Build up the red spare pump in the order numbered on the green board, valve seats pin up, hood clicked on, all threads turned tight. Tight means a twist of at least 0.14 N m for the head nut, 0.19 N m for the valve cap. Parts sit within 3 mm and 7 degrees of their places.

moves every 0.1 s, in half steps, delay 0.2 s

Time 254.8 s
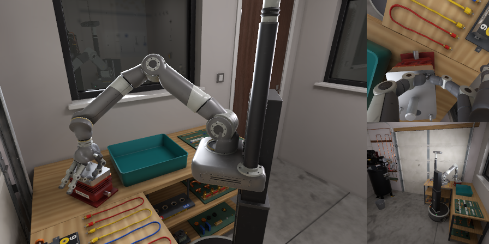C522 R391657457500600500450500413006t500484659i530623658m500514661r470624658e469533484

R499500499500536500500t500505496i500494505m500490494r500495504
R500500500500574500500t500506496i500492506m500490494r500491507
R499500501500590500500i500492506r500491507
R499500501500592500500i500492506r500492506
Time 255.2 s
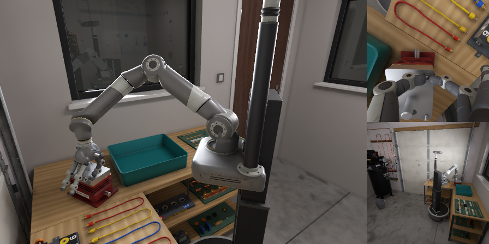C522 R391657457500600500438500422005t500484658i530619661m500513660r470618662e468533484

R499498501500590500500i500492505r500492505
R499498501500582500500i500492505r500492505
R500500500500550500500t500507496i500492505m500489494r500492505
R500500500500516500500i500492504r500492505
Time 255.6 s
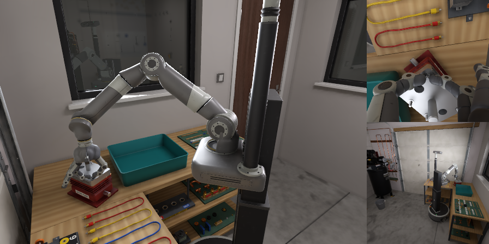C522 R390657457500600500404500472006t500483659i530610667m500513660r470609669e468531480

Ri500493504r500493504
Ri500493504
Rt500506497i500497502m500492496r500499501
Rt500502499i500501499m500497499r500501499
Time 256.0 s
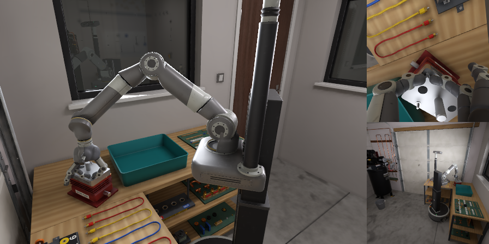C522 R390657457500600500401500486007t500483659i530601672m500513661r470600674e468530478

R500500500500492500500t500499500i500504498m500501500r500502499
R501500499500460500500t500498500m500502500
R501500499500426500500t500496500i500502499m500504500
R500500500500414500500t500497500i500507496r500508495e500514530
